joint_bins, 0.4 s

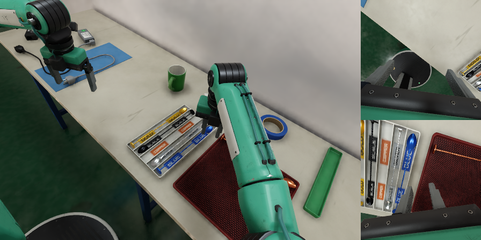R joints 90 45 -79 92 90 -101 26, 634 -272 117, 0 0 -100, 36 -93 0, 34. L joints 99 41 -78 120 -75 102 -74, 460 147 182, 0 1 -100, 43 -91 -1, 110. Torso joints 546. Camera 242 -412 614, 55 37 -75, 62 -79 7

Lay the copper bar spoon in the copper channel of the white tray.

129 131 129 112 124 125 50 79 128 128 128 128 128 128 128 255 128
